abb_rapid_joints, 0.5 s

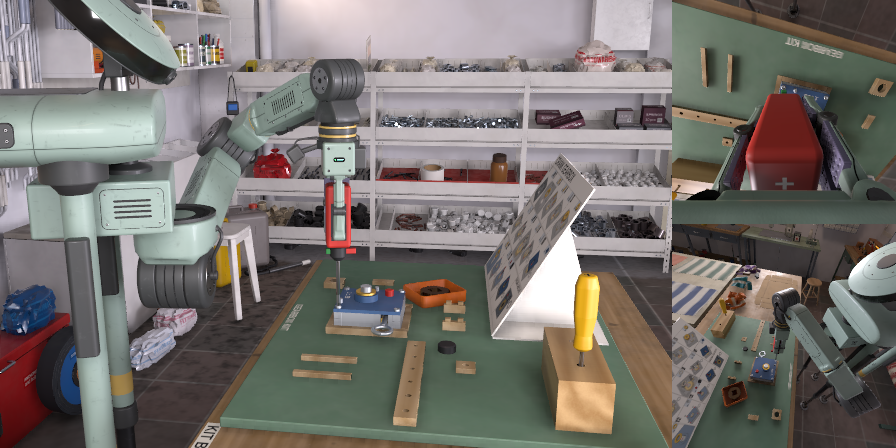R joints -76 114 46 122 44 109 124, 497 21 205, 0 0 -100, 12 99 0, 42. Torso joints 602. Base. Camera 269 -1188 502, 18 96 -23, 98 -18 -1
MoveAbsJ [-76.5,113.8,46.0,121.7,44.4,109.4,124.0], vmax, fine, tool0;
g_MoveTo 41.6;
Set_torso [602.3];
Set_base [0.0,0.0,0.0];

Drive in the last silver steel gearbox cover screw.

MoveAbsJ [-76.4,113.2,46.8,122.4,44.6,109.0,124.0], vmax, fine, tool0;
g_MoveTo 32.0;
Set_base [-0.1,0.1,0.0];
